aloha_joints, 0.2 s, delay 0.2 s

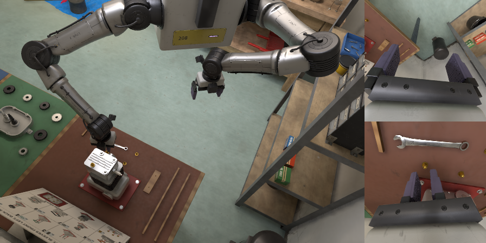R joints 7 71 -52 112 51 -60 59, 294 -414 62, 0 0 -100, 29 96 0, 22. L joints 107 7 -116 138 -96 61 -51, 250 12 319, 0 0 -100, 0 100 0, 94. Torso joints 519. Base. Camera 877 -327 1164, -50 21 -84, 22 97 12
[1.867, 0.124, -2.033, 2.408, -1.684, 1.071, -0.899, 1.00, 0.121, 1.241, -0.905, 1.950, 0.894, -1.051, 1.032, 0.23, 0.519, 0.000, 0.000, 0.000]

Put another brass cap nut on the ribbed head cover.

[1.867, 0.125, -2.033, 2.408, -1.684, 1.071, -0.899, 1.00, 0.118, 1.231, -0.906, 1.935, 0.883, -1.045, 1.032, 0.23, 0.519, 0.000, 0.000, 0.000]
